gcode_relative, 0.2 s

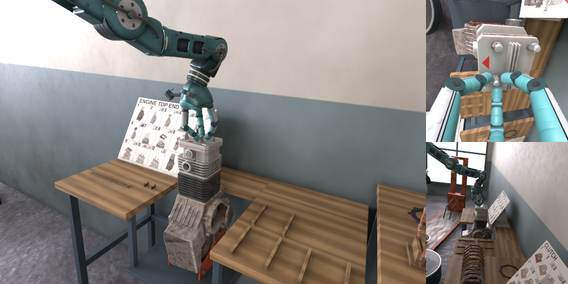R 600 167 250, 22 7 -97, 97 10 22, 16, tips 0 -17 153, 14 8 152, -14 8 152. Base. Camera 269 -526 485, 45 84 -32, 89 -46 4

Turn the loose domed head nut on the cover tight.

G91 G1 X-0.5 Y0.0 Z-0.2 A-5.1 B-0.4 C23.1 S16.8
